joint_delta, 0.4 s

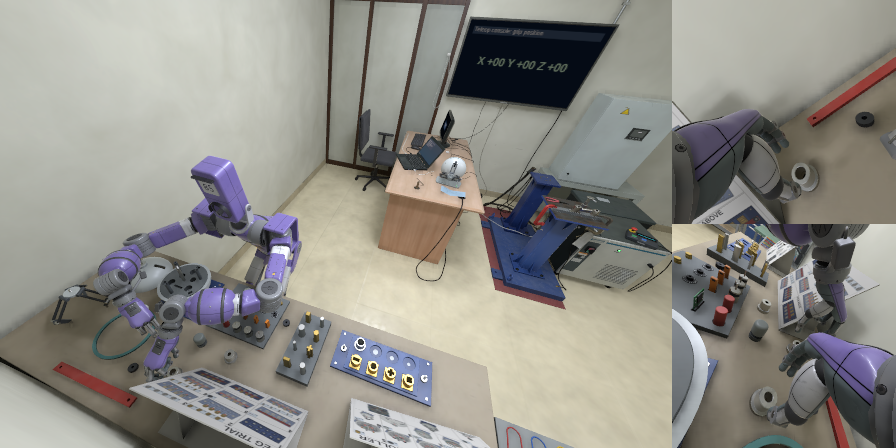R joints 117 41 -66 90 97 -74 -23, 579 -93 89, 0 0 -100, 34 94 0, 54, tips 15 12 124, 24 81 125, 6 81 125, -10 40 66. L joints 128 26 -81 85 59 -79 59, 665 63 89, 0 0 -100, -100 0 0, 53, tips 15 -12 124, 24 -81 125, 6 -81 126, -10 -40 66. Torso joints 260. Base. Camera 808 661 1000, -74 -22 -63, -33 94 6

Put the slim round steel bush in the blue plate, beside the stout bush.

R476510473506491542485493t501506500i500497500m500497500r500500500 L466506489511469526515494t500495500i500503500m500504500r500500500 T498
